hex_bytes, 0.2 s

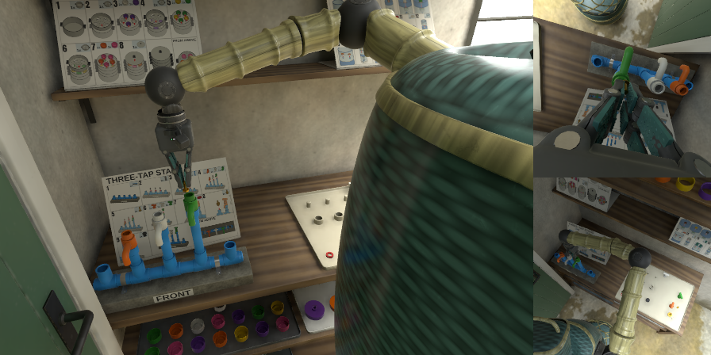R -227 364 673, 1 100 -1, -98 1 -20, 7. Base. Camera 722, -2 48 88, 100 4 0

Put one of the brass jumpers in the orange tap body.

7F7A518858007FC7EFFFF800800800
